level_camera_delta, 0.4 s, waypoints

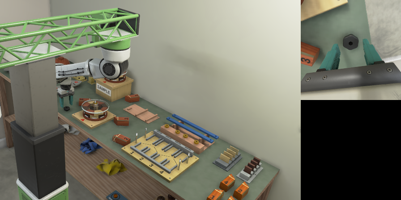R -461 1075 1827, 0 100 0, -75 0 -66, 56. Base. Camera 1126, 5 48 88, 100 -10 0

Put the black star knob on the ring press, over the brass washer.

R500529500500500500500 B500500500
